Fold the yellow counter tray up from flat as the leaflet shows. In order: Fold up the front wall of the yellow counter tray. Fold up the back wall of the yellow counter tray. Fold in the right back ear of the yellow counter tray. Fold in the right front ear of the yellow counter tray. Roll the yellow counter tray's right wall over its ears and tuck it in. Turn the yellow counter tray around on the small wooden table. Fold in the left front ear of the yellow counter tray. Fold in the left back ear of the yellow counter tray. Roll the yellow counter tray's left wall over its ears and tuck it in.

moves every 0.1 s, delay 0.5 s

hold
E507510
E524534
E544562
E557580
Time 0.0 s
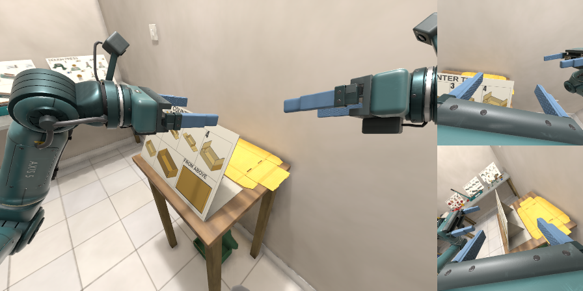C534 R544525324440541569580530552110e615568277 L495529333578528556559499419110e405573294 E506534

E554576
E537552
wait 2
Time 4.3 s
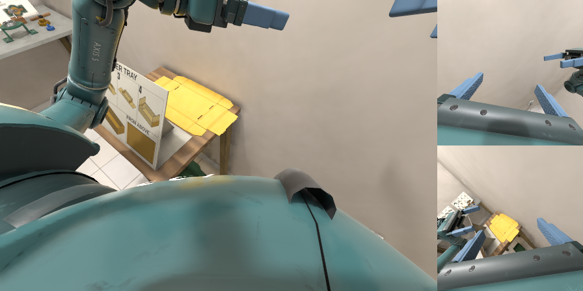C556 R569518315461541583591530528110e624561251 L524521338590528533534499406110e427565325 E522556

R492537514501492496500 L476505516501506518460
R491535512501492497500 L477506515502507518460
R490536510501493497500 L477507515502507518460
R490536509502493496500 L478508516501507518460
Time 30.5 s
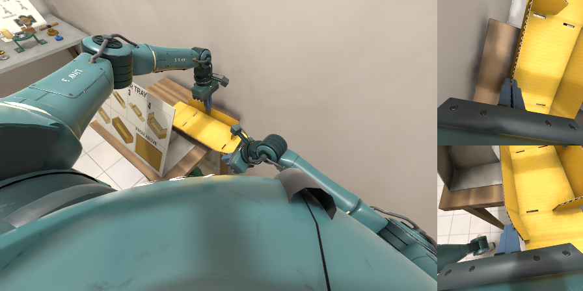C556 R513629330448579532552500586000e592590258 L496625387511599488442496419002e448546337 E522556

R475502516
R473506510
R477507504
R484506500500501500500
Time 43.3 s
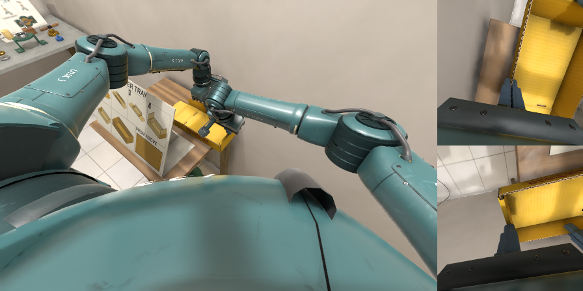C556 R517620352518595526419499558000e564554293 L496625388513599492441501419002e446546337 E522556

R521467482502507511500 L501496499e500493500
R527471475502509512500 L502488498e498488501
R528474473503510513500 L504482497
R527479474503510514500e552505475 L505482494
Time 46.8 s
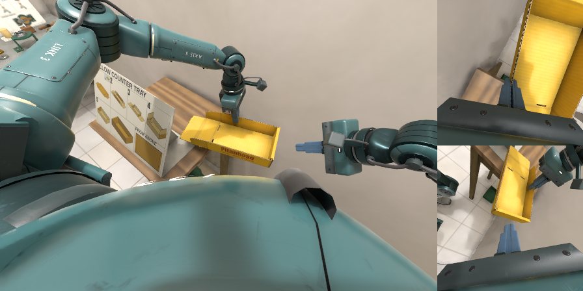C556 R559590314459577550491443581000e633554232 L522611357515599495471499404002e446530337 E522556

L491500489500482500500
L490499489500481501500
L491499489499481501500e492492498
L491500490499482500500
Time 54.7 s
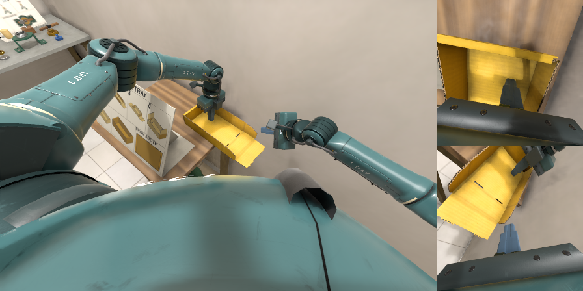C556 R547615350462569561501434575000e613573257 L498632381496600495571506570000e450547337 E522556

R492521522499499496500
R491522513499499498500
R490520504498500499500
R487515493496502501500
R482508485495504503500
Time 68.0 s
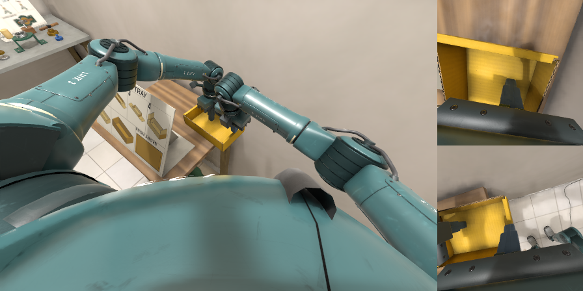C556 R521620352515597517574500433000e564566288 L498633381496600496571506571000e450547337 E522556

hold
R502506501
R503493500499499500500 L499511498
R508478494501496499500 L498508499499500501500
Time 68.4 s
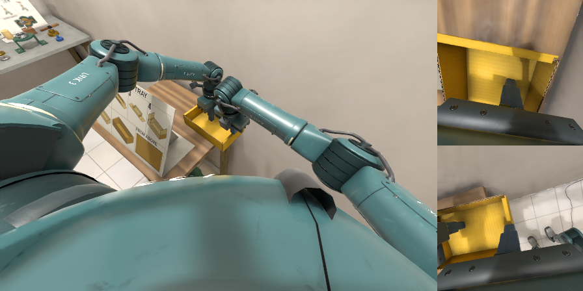C556 R521620353515597518574501433000e563566288 L498633382496600496571505571000e450548337 E522556

R515468487502493499540 L496505500500500502500
R521472481503489499540 L490505505502500504500
R523479478504486498540e541503489 L483505511504500505500
R523484478505484497540 L477505517506500507500
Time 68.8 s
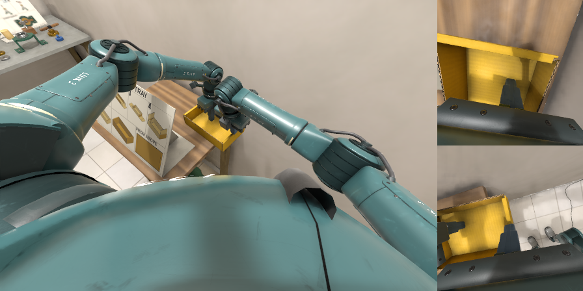C556 R521620352515597517574500433000e564566288 L498632381496600496571506571000e450547337 E522556

R521489480505483497540 L474504519507500508500
R520492481505483498540 L475505519508499508500e501496501
R520493481505483498540 L476505517507499508500
R520494482505483497533 L481505513505500506500
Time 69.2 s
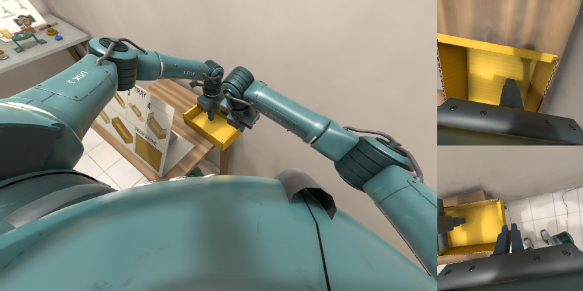C556 R528608345514596523582502443016e580565285 L496632382493600498571507571000e450546337 E522556

R520494482505483497500 L486505509503500504500
R521495481504485498500 L491505505502499503500
R521496481503487498500
R513499488502492499500
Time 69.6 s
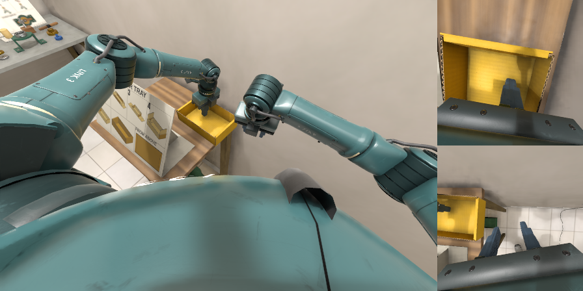C556 R537603336510593534594502465052e596565278 L488631389484598508570506571000e450544337 E522556

R505500496
hold
hold
L498495499
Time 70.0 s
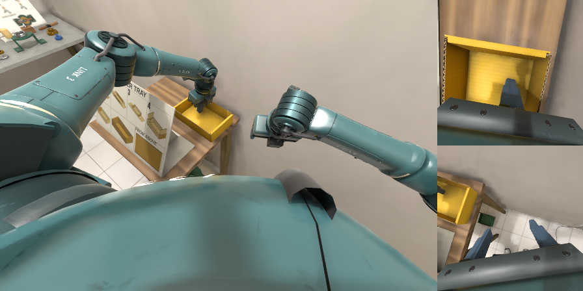C556 R546600327505590543599500488080e610563269 L484631392479597512569506572000e450544337 E522556

L499484498
L501471496501501500500
L503462492503501500500
L504458489504501501500
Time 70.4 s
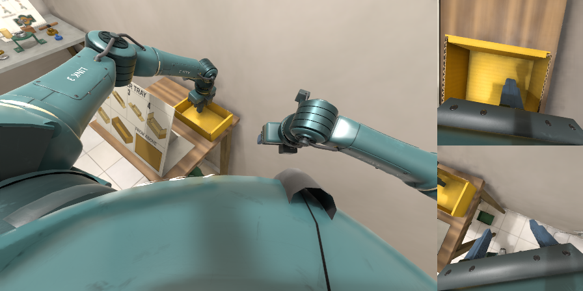C556 R548600325503590544600500493080e612563267 L484631392479597512569506572000e450544337 E522556

L505456485504502501540
L506458482504502501540
L508460480505502501540
L510464479505502501540
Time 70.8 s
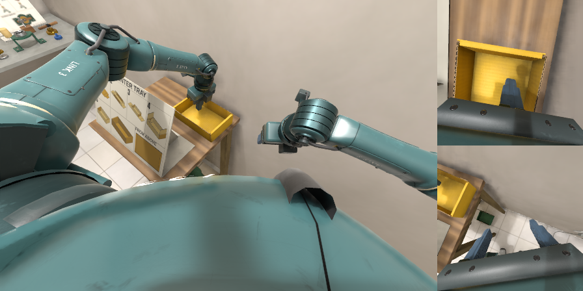C556 R548600325503590544600500492080e612562267 L484623391479597513570506572000e444536337 E522556

L511468478504502501540e495478496
L512473479504502501540
L512478481504502501540
L507488488503501500534
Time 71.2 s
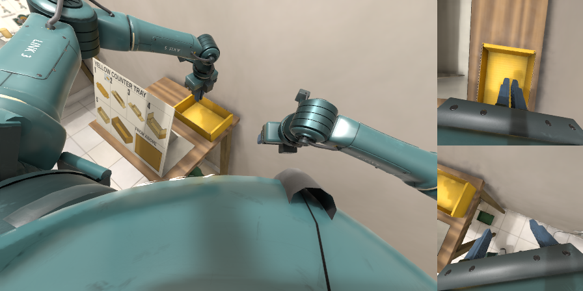C556 R548600325503590544600500492080e612562267 L486604384478595520571502570015e437525336 E522556

L503496496
hold
hold
hold
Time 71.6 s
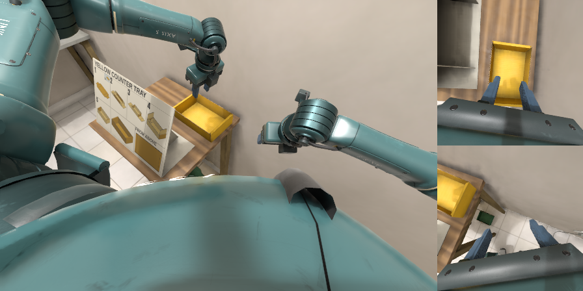C556 R548600325503590544600500492080e612563267 L491591375477593528574498568051e436517334 E522556

hold
hold
hold
hold
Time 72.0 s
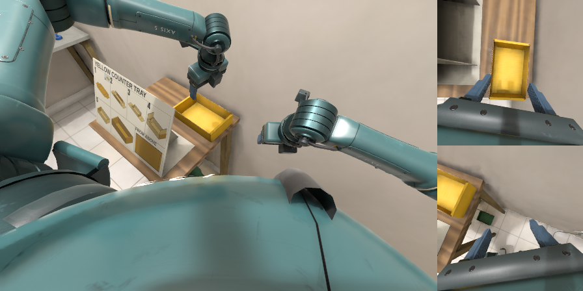C556 R548600325503590544600500492080e612563267 L492589373477593530574496567080e436516334 E522556

hold
hold
hold
hold
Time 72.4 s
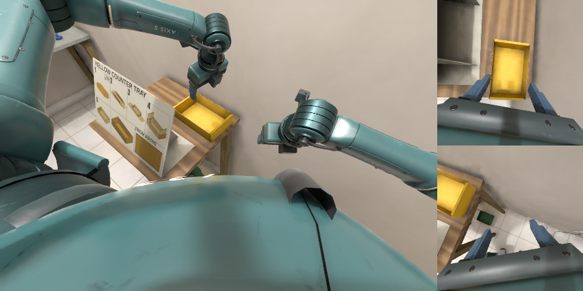C556 R548600325503590544600500492080e612563267 L492589373477593530574496567080e436516334 E522556

hold
hold
hold
hold
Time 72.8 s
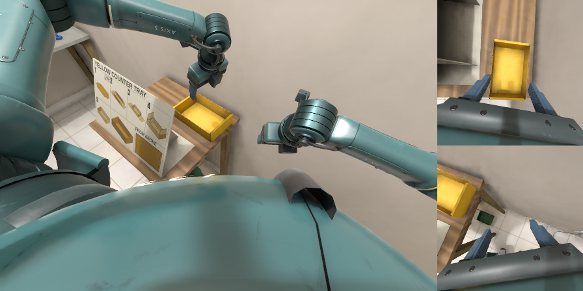C556 R548600325503590544600500492080e612563267 L492589373477593530574496567080e436516334 E522556

done
